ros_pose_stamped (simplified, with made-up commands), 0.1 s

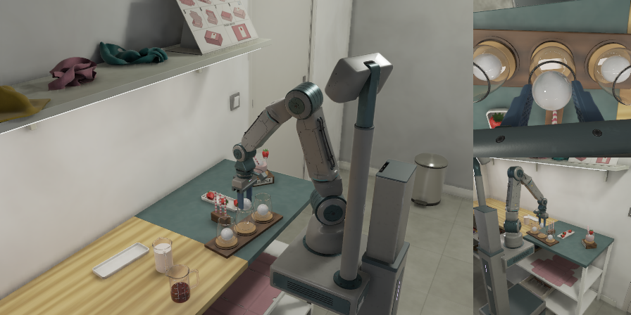R 404 -2 139, 0 0 -100, 1 100 0, 47. Base. Camera -399 1248 1015, 51 -76 -42, -84 -55 -2
pose: {position: {x: 0.4041, y: -0.0018, z: 0.1388}, orientation: {x: 0.007, y: 1.000, z: -0.001, w: 0.002}}
gripper: {position: 0.0470}
base: {forward: 0.0000, left: 0.0000, turn_left: 0.000}

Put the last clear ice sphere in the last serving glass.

pose: {position: {x: 0.4050, y: -0.0011, z: 0.1316}, orientation: {x: 0.011, y: 1.000, z: -0.001, w: 0.002}}
gripper: {position: 0.0430}
